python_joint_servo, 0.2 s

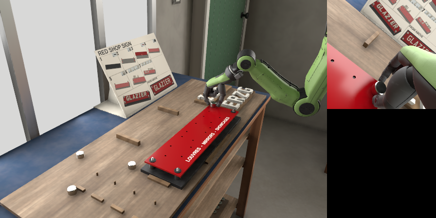R joints 5 9 123 -93 14, 475 -208 66, 0 0 -100, 98 -22 0, 14, tips 14 27 124, 16 68 125, 7 45 70, -10 41 62. Torso joints 739. Base. Camera 408 878 579, 22 -86 -45, -97 -25 1
arm.servo_j([0.090, 0.150, 2.151, -1.615, 0.253])
arm.gripper.move(0.014)
arm.move_thumb(0.014, 0.027, 0.124)
arm.move_index(0.016, 0.068, 0.125)
arm.move_middle(0.007, 0.045, 0.070)
arm.move_ring(-0.010, 0.041, 0.062)
torso.move(0.739)
base.move(0.000, 0.000, 0.000)

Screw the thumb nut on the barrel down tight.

arm.servo_j([0.091, 0.149, 2.151, -1.616, 0.252])
arm.gripper.move(0.010)
arm.move_thumb(0.001, 0.031, 0.124)
arm.move_index(0.028, 0.064, 0.125)
arm.move_middle(0.007, 0.045, 0.069)
